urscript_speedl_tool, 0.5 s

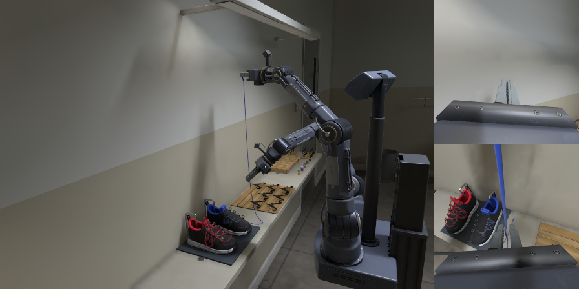R 132 495 1375, -72 69 3, 5 1 100, 12. L 122 -1 1386, -63 -3 77, 77 0 63, 2. Base. Camera 719, -1 23 97, 100 4 0

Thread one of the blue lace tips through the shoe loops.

speedl(in_tool([0.011, 0.002, -0.009, 0.00, 0.01, 0.00]), a=5) # right
rq_move(255) # right
speedl(in_tool([-0.009, -0.018, -0.007, -0.04, -0.04, 0.02]), a=5) # left
rq_move(255) # left
set_base([0.000, 0.000, 0.000])
